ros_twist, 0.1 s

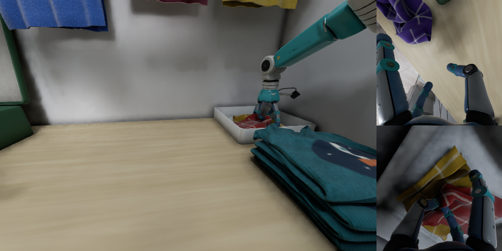R 531 -587 841, -2 -6 -100, 29 95 -7, 0, tips 0 -3 121, 75 0 122, 0 10 121, -75 0 122. L 443 291 971, 1 0 -100, 100 0 1, 44, tips 0 29 123, 96 0 108, 0 -28 123, -96 0 108. Base. Head -25 22. Camera 161 -39 1034, 84 -39 -38, -42 -91 0

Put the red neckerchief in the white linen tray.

right_twist: {linear: {x: -0.004, y: -0.006, z: -0.003}, angular: {x: 0.00, y: 0.00, z: 0.00}}
right_gripper: {position: 0.000}
right_thumb: {thumb_x: 0.000, thumb_y: -0.016, thumb_z: 0.019}
right_index: {index_x: 0.010, index_y: 0.000, index_z: -0.005}
right_middle: {middle_x: 0.000, middle_y: 0.014, middle_z: 0.020}
right_ring: {ring_x: -0.010, ring_y: 0.000, ring_z: -0.005}
left_twist: {linear: {x: 0.000, y: 0.000, z: 0.000}, angular: {x: 0.00, y: 0.00, z: 0.00}}
left_gripper: {position: 0.044}
left_thumb: {thumb_x: 0.000, thumb_y: 0.000, thumb_z: 0.000}
left_index: {index_x: 0.000, index_y: 0.000, index_z: 0.000}
left_middle: {middle_x: 0.000, middle_y: 0.000, middle_z: 0.000}
left_ring: {ring_x: 0.000, ring_y: 0.000, ring_z: 0.000}
cmd_vel: {linear: {x: 0.000, y: 0.000}, angular: {z: 0.00}}
head: {pan: 0.00, tilt: 0.00}
